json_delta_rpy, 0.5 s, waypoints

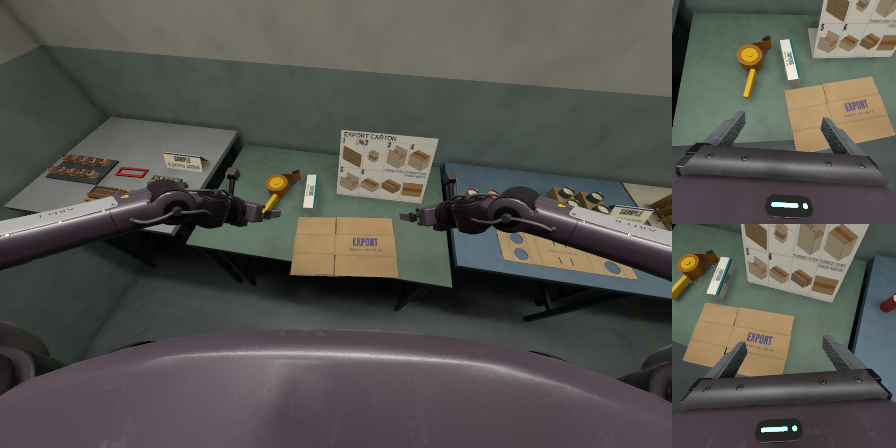R 529 -248 324, 59 16 -79, 26 -97 0, 110. L 530 247 324, 59 -16 -79, -26 -96 0, 110. Base. Camera 126 3 883, 54 1 -84, 2 -100 0

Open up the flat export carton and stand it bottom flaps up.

{"right": {"rotation": {"roll": 0.0, "pitch": 0.0, "yaw": 0.1}}, "left": {"rotation": {"roll": -0.3, "pitch": -0.1, "yaw": -0.6}}, "base": {"forward": -53.1, "left": -127.4, "turn_left": -0.7}}
